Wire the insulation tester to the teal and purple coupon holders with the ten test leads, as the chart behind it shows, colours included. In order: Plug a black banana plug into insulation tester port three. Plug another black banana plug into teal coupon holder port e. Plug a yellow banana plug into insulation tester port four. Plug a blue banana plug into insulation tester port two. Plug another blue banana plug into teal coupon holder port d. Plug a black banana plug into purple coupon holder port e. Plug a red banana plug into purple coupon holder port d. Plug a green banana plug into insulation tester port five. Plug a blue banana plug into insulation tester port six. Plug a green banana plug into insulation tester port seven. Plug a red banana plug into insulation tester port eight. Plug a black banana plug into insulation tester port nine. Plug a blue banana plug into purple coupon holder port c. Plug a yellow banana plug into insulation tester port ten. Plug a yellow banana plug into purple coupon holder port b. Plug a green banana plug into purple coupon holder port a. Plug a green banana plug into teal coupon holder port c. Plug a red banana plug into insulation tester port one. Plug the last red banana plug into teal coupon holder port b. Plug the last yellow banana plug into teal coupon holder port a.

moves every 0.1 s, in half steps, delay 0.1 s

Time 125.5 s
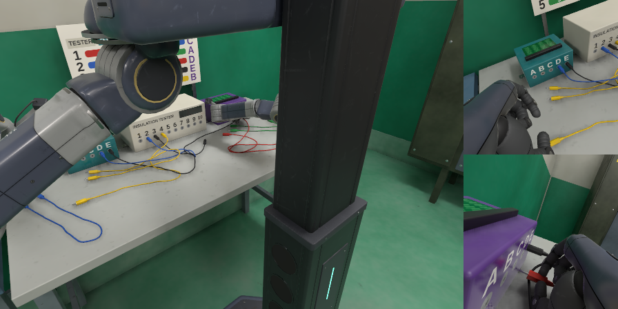C530 R507626561512580559570451552000t516536606i518556609m506545563r490543556l478542551e542581469 L381592411534591522554500416012t517472606i517434608m506457574r490460566l479461560e414552308

R520478508492500510500
R522490512494500510500
R514496510496500506500
hold
hold
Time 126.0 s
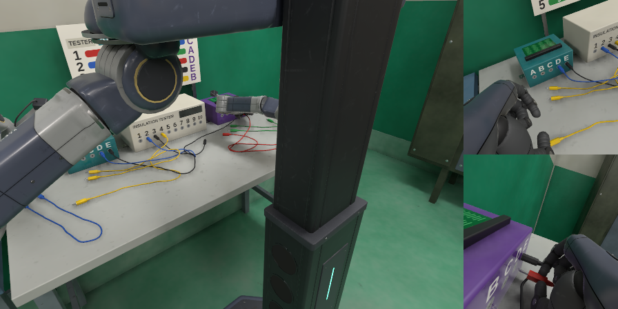C530 R510622563506584555573459555000t516536606i518556609m506545563r490543556l478542551e546581469 L381592411534591522554500416012t517472606i517434608m506457574r490460566l479461560e414552308

hold
hold
hold
R500498502
R496498506502500502500
R494496508
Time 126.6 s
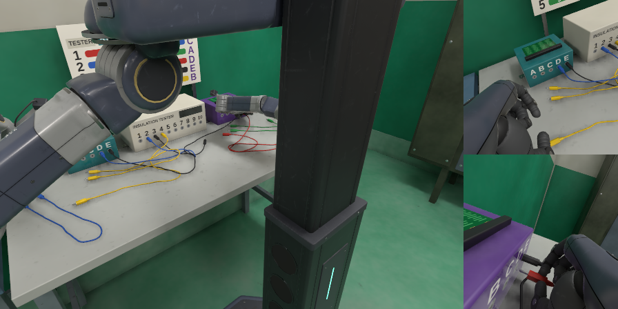C530 R510622563505583555573459555000t516536606i518556609m506545563r490543556l478542551e546581469 L381592411534591522554500416012t517472606i517434608m506457574r490460566l479461560e414552308

R494496508500500500500
R494496506
R494496506
hold
R496496504
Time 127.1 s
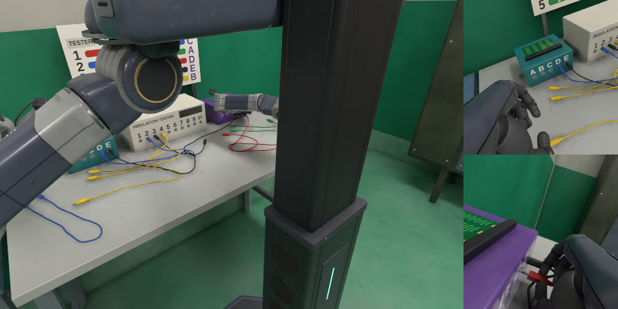C530 R508622565506583555573459554000t515536606i518556609m506545563r490543556l478542551e544580471 L381592411534591522554500416012t517472606i517434608m506457574r490460566l479461560e414552308

hold
hold
hold
hold
hold
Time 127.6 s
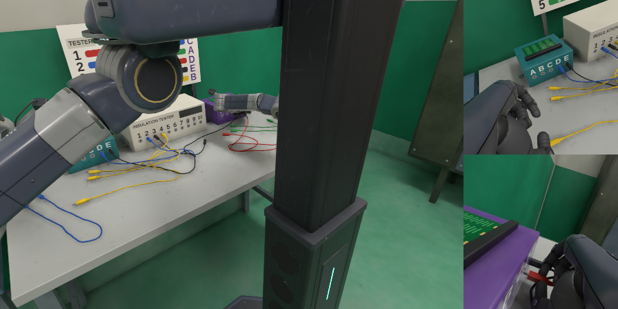C530 R508622566505583555573459554000t515536606i518556609m506545563r490543556l478542551e543579471 L381592411534591522554500416012t517472606i517434608m506457574r490460566l479461560e414552308

R496496502500502500500
R494496506500504500500
R488496508500506500500
R486496510502506500500
R486496512
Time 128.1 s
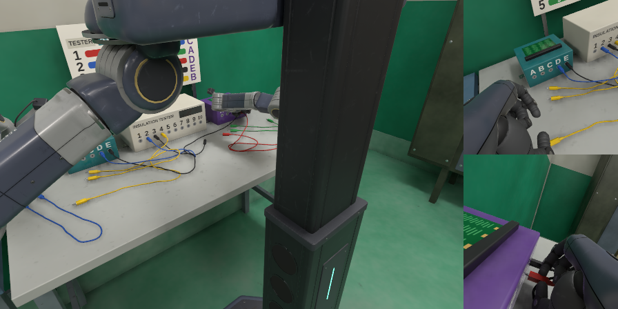C530 R507622566508584554575459552000t515536606i518556609m506545563r490543556l478542551e541578472 L381592411534591522554500416012t517472606i517434608m506457574r490460566l479461560e414552308

R486496514
R484496516500498502500
R488498512
hold
hold
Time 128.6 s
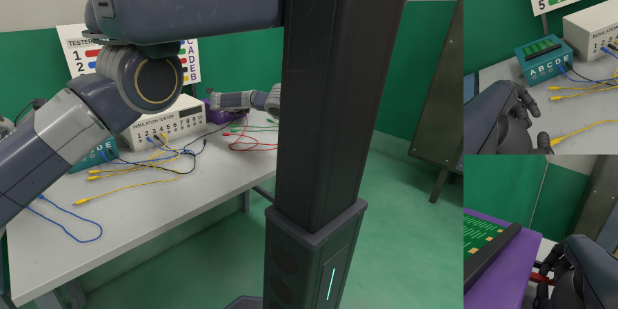C530 R506621567509583554577459550000t514536605i518556609m506545563r490543556l478542551e538576474 L381592410534591522554500416012t517472606i517434608m506457574r490460566l479461560e414552309

R494498504500494500500
R500498500500492500500
R504498496500492500500e524506496
R506498494500494500500
R504498494500496500500
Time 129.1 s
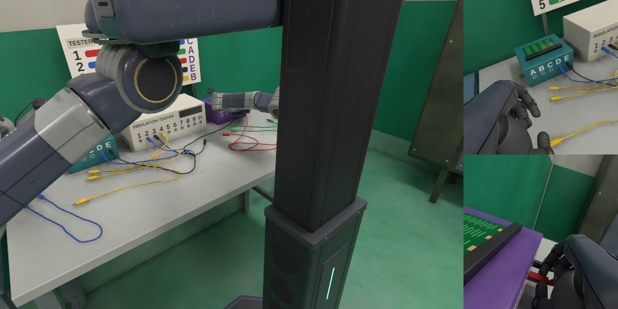C530 R507621567506583555574459553000t515536606i518556609m506545563r490543556l478542551e541577473 L381592411534591522554500416012t517472606i517434608m506457574r490460566l479461560e414552309

hold
hold
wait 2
Rt504516491i504484488m500500502r500499502l500499501
Rt502504498i501498496m500499507r500499504l501499503
Rt501494501i499508499m500500508r500499506l501498507
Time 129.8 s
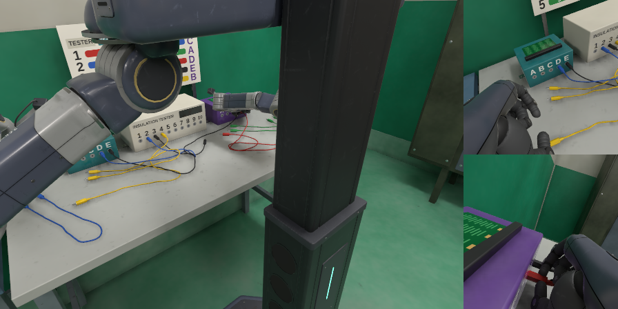C530 R507621567506583555574459554000t516536606i518556609m506545563r490543556l478542551e543578472 L381592411534591522554500416012t517472606i517434608m506457574r490460566l479461560e414552308

Rt501492501i499510499m500499508r500499505l501499505
Rt501491501i499510500m500500505r500500502
Rt500496500i499504500r500500502l500500502
Rm500500502r500500502
R502496498i500498500l500500502
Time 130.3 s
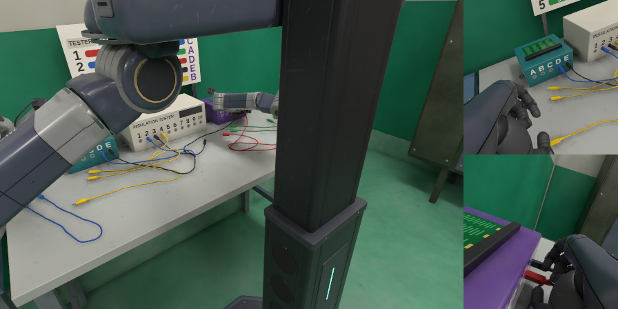C530 R507621566506583555574459554013t517527607i517567607m506543573r490541562l479540557e543578472 L381592411534591522554500416012t517472606i517434608m506457574r490460566l479461560e414552308

R500480490t500501500r500500502
R502464478498498504500i500499500
R517456460488494514500r500499501l501500501
R531454445480488524500r500499501
R525472450478470524500
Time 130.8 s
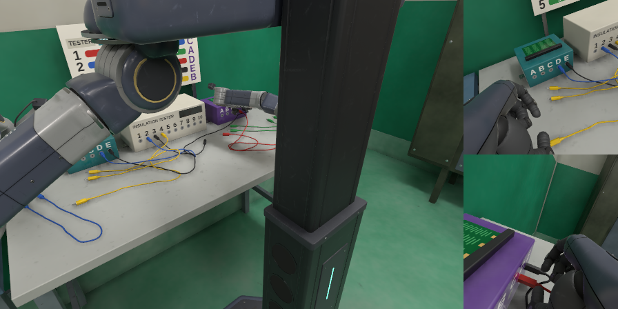C530 R508615562500586552574465557011t517528607i517566608m506543574r490541565l479539559e548581469 L381593411534591522554500416012t517472606i517434608m506457574r490460566l479461560e414552308

R507500464480446518500e563528441
R492516472482432514500e559518449
R486520474482430510500e551508463
R486526474482430508500e546496481
R486532476482434506500
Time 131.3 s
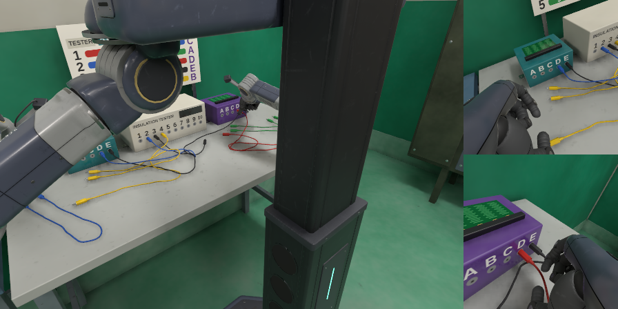C530 R507615550468591525541489591011t517528607i517566608m506543574r490540566l479539560e565588455 L381592411534591522554500416012t517472606i517434608m506457574r490460566l479461560e414552308

R492538484486452504500
R500546492494476502500
R502536496
R502514498
hold
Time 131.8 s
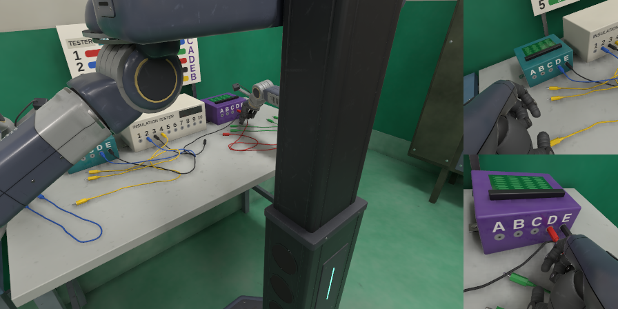C530 R505625546460591503506499600011t517528607i517566608m506543574r490540566l479539560e570586454 L381592411534591522554500416012t517472606i517434608m506457574r490460566l479461560e414552308

hold
R486506502498500500500
R472512502
R470518502
R476524500500500502500
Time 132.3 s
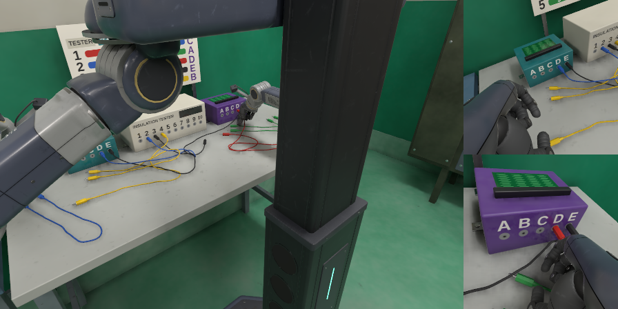C530 R502626546460591502506500600011t517528607i517566608m506543574r490540566l479539560e569586456 L381592411534591522554500416012t517472606i517434608m506457574r490460566l479461560e414552308

R488524498
R498522498
hold
R502504498
hold
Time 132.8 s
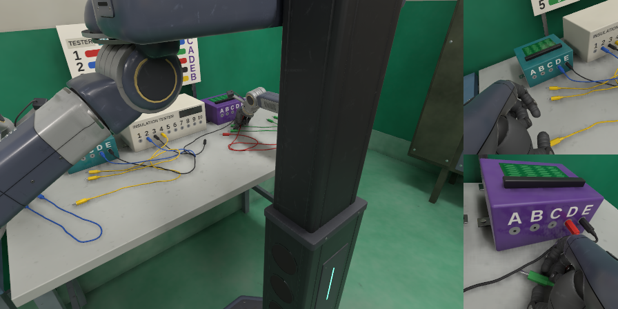C530 R498632547459591502506500600011t517528606i517566608m506543574r490540566l479539560e566586456 L381592411534591522554500416012t517472606i517434608m506457574r490460566l479461560e414552308

hold
hold
Rt500504500i501495500
hold
Rt500504500
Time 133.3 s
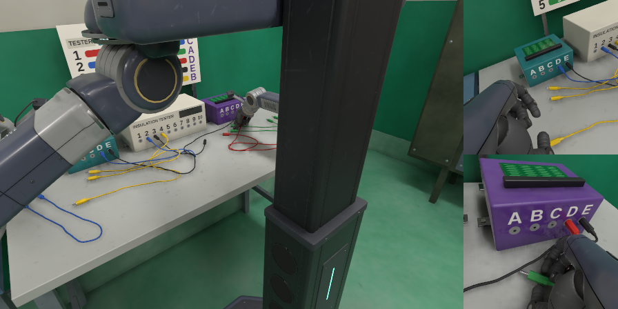C530 R498632546459591502506500600008t518530606i518564608m506543574r490540566l479539560e566586456 L381592411534591522554500416012t517472606i517434608m506457574r490460566l479461560e414552308

Ri500495500
Rt499502500i500495500
hold
Rt500499500i500499500
Rt501508497i502492496m500500498r500500499l500500499
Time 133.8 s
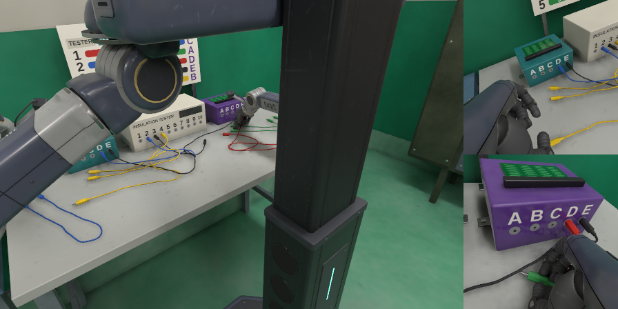C530 R498632546459591503506500600003t518533606i518558608m506543574r490540566l479539560e566586456 L381592411534591522554500416012t517472606i517434608m506457574r490460566l479461560e414552308

Rt502516491i504485490m500500497r500500497l500500497
Rt502522487i504480486m500500497
R508498498m500500497r500500497
R522490498t502519489i504482489m500500497r500500497l501501498e516496500
R522466494498502500500m500500497l501501498
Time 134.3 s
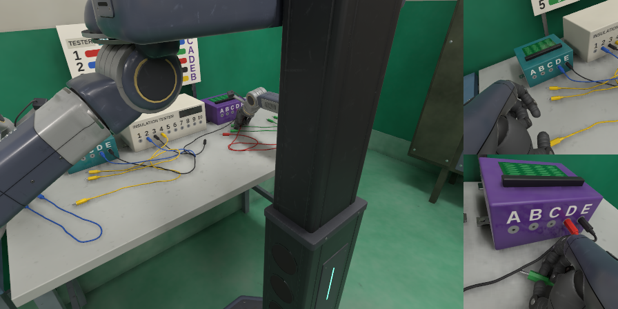C530 R499632546459591502506500600000t518535605i519557607m506543571r490540563l479539557e566586456 L381592411534591522554500416012t517472606i517434608m506457574r490460566l479461560e414552308

R506432490498506500500t502514492i503485492m500500497r500500497l501501498
R472422470494514500500t501511494i502488494m500500497r500500497l500500498
R435430443490528502500t502513493i503486492m500500497l500500498
R409448425488538502500t502516491i503484490m500500497r500501497l500500498e448502523
R399462418486542502500t502518489i500483488m500500497l500501498e437494535
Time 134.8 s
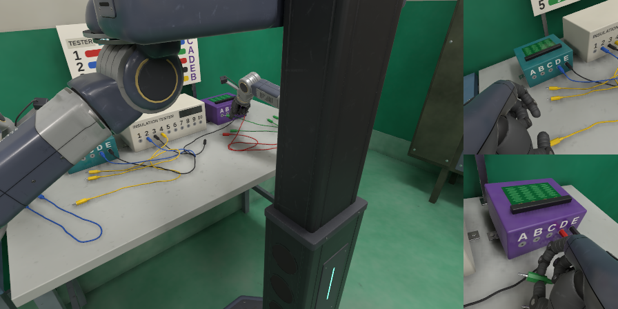C530 R492615537458591504522506597000t517535606i521556608m506543566r490540559l479540553e565587456 L381592411534591522554500416012t517472606i517434608m506457574r490460566l479461560e414552308

R395474416486542504500t503520487i504481487m500501498e423490537
R395486416486544506500t503522486i505479485r500501499l500501499e411488535
R395494414486544508500m500502499r500501499l500501499e403484532
R395498414488544508500e394480522
R395506418488542510500r499501499e390476510
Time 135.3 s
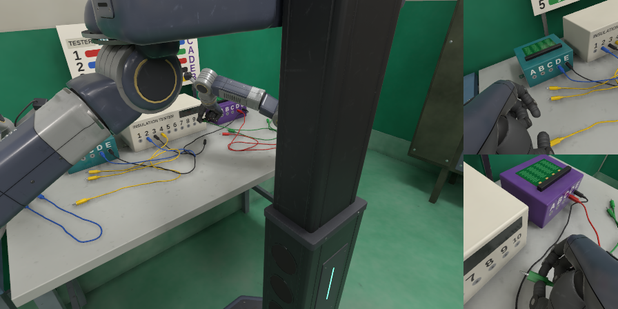C530 R463611515456589510558520579000t517535606i519556608m506545563r490542556l478542551e544584465 L381592411534591522554500416012t517472606i517434608m506457574r490460566l479461560e414552308

R397512424488540510500e390472498
R411522449492532508500e406472494
R434536489494520506500
R456540519
R474536528
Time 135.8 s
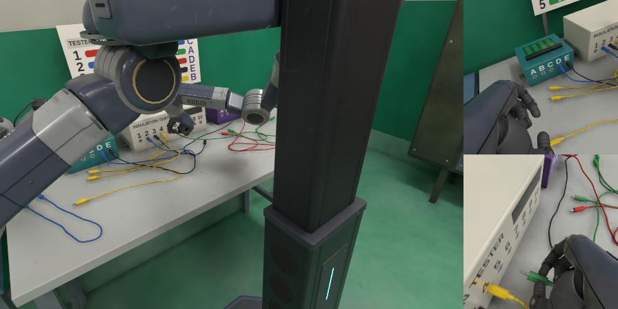C530 R440616502455588516576529558001t517535606i519556608m506545562r489542556l478542551e518577465 L381593411534591522554500416012t517472606i517434608m506457574r490460566l479461560e414552308

R488524522500500502500
R496508510
Rt502520487i504480486r500501500
Rt501516490i503484489m500500499r500501499l500500499
Rt501512493i503488492
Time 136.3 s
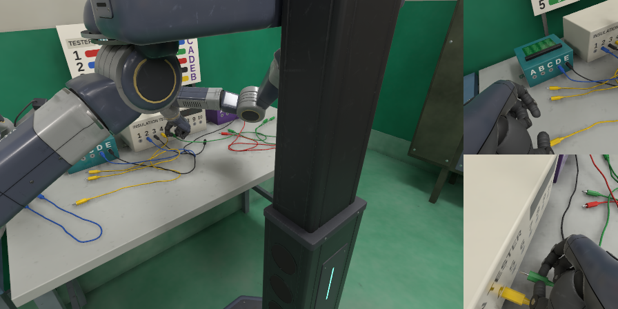C530 R435622507454587516576530557001t517535606i519556608m506545562r490543556l478542551e514575465 L381592411534591522554500416012t517472606i517434608m506457574r490460566l479461560e414552308

Rt501510494i502489493
hold
Rm500500501
hold
hold
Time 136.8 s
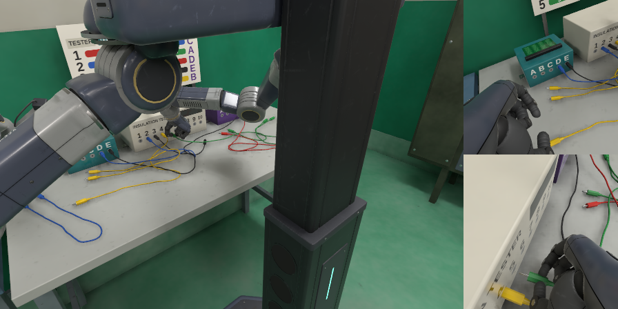C530 R435622507454587516576530557001t517534606i519556608m506545562r490543555l478542550e514575465 L381592411534591522554500416012t517472606i517434608m506457574r490460566l479461560e414552308

hold
hold
hold
hold
R502500506502500500500
R500502512
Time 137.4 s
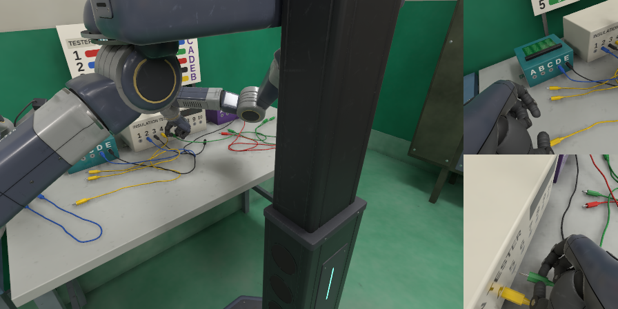C530 R435622507454587516576530557001t517534606i519556608m506545562r490543555l478542550e514575465 L381592411534591522554500416012t517472606i517434608m506457574r490460566l479461560e414552308

R496500512
R494496510
R492494508
R494494508
R496494506t501513494i503487492r500500501l501500501
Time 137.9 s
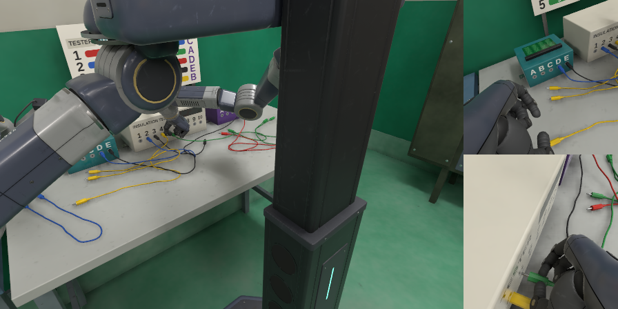C530 R434622510454587517577529557001t517535606i519556608m506545562r490543555l478542550e512573465 L381592411534591522554500416012t517472606i517434608m506457574r490460566l479461560e414552308

Rt501515492i503485490
Rt502517490i504483488
Rt503519489i504481487
Rt503521487i504480485
Rt504522486i505479484
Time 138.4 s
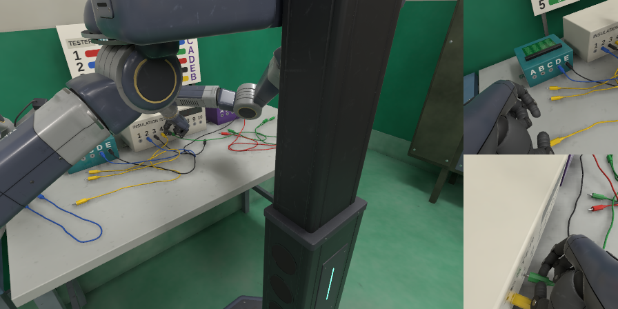C530 R433622510454587517577529557001t516535606i519556608m506545562r490543556l478542551e511573466 L381592411534591522554500416012t517472606i517434608m506457574r490460566l479461560e414552308

hold
R500496500500502500500
R496496502500510500500
R492494506500516500500
R490494510502514500500
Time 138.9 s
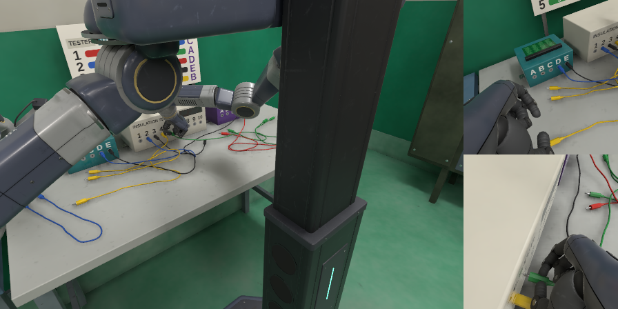C530 R433622510455588519579529553001t516535606i519556608m506545562r490543556l478542551e509572465 L381592411534591522554500416012t517472606i517434608m506457574r490460566l479461560e414552308

R488494512502510502500
R490494516
R488494518
R488494516
R490492514
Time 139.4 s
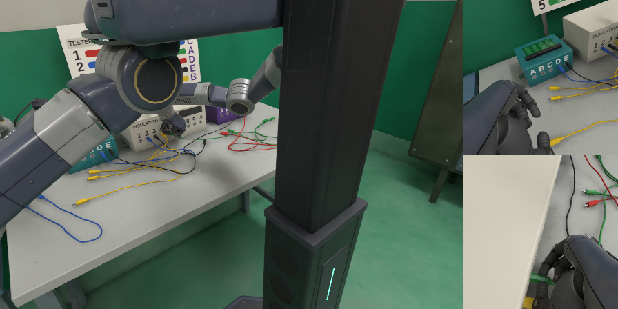C530 R432622512457588522583529548000t514536606i518556608m506545562r490543556l478542551e505568465 L381592411534591522554500416012t517472606i517434608m506457574r490460566l479461560e414552309

hold
R492494512
R498494506502496502500
R504496500502494502500
R506496496500494500500
